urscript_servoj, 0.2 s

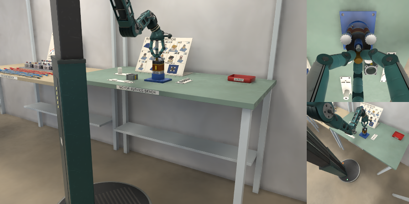R joints -43 29 84 -26 -82 -141, 480 309 1015, 0 0 -100, -100 -2 0, 11, tips 0 -13 152, 12 7 152, -13 7 152. Torso joints 826. Base. Camera -300 -1184 1166, 43 86 -26, 89 -45 0
servoj([-0.7523, 0.5022, 1.4632, -0.4489, -1.4263, -2.4695])
rq_move(235)
set_thumb([0.000, -0.013, 0.152])
set_index([0.012, 0.007, 0.152])
set_middle([-0.013, 0.007, 0.152])
set_torso([0.826])
set_base([0.000, 0.000, 0.0000])

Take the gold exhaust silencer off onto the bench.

servoj([-0.7518, 0.5083, 1.4829, -0.4474, -1.4476, -2.4808])
rq_move(255)
set_thumb([0.000, 0.001, 0.144])
set_index([-0.007, -0.004, 0.139])
set_middle([0.007, -0.004, 0.139])
set_base([0.000, 0.000, -0.0004])
